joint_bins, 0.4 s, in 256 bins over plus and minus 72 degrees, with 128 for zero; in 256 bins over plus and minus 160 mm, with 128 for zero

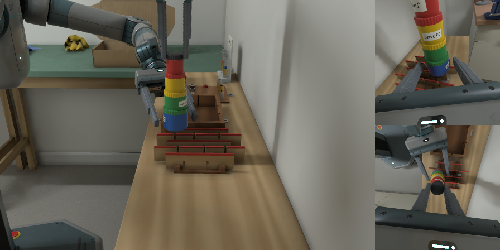R joints 139 54 -125 114 -63 86 159, 506 -332 255, -1 0 -100, 95 -32 -1, 38. L joints 74 6 -91 101 -129 26 25, 505 -326 94, 8 -91 -41, -100 -9 0, 86. Torso joints 680. Base. Camera 338 -1086 427, 23 88 -41, 97 -25 0

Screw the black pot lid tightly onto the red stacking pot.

133 142 125 128 123 137 118 66 131 140 129 141 130 129 128 172 129 128 128 128
